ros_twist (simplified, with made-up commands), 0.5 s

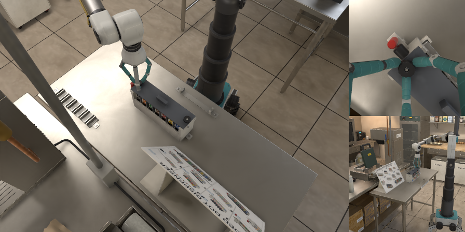R 452 -195 131, 0 0 -100, -3 100 0, 23, tips 0 -18 199, 15 8 199, -17 9 199. Base. Camera 964 184 998, -44 -19 -88, -42 91 1

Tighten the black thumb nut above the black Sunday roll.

twist: {linear: {x: 0.000, y: 0.000, z: 0.002}, angular: {x: 0.00, y: 0.00, z: -0.43}}
gripper: {position: 0.008}
thumb: {thumb_x: 0.000, thumb_y: -0.007, thumb_z: 0.003}
index: {index_x: 0.010, index_y: 0.004, index_z: 0.004}
middle: {middle_x: -0.009, middle_y: 0.007, middle_z: 0.004}
cmd_vel: {linear: {x: 0.000, y: 0.000}, angular: {z: 0.000}}
